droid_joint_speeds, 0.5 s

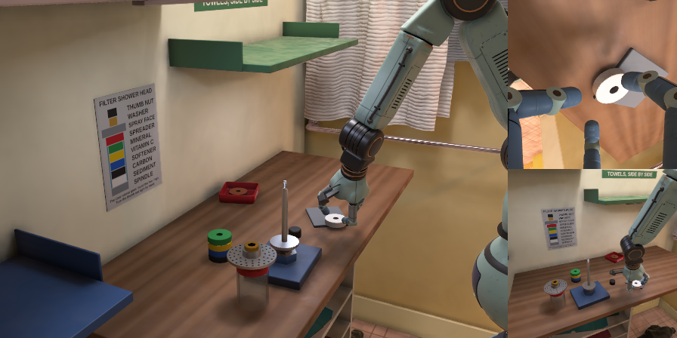R joints -22 14 131 -57 32 125, 367 51 55, 24 -33 -92, 54 -74 40, 52, tips 0 -20 135, 35 21 147, -36 20 147. Torso joints 229. Base. Camera 8 1182 599, 45 -83 -34, -88 -47 -1

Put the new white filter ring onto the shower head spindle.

[0.00, 0.05, 0.01, -0.10, -0.01, 0.12, 0.63, 0.000, 0.000, 0.000, 0.000, 0.000, 0.000, 0.000, 0.000, 0.000, 0.000, 0.000, 0.000, 0.000]
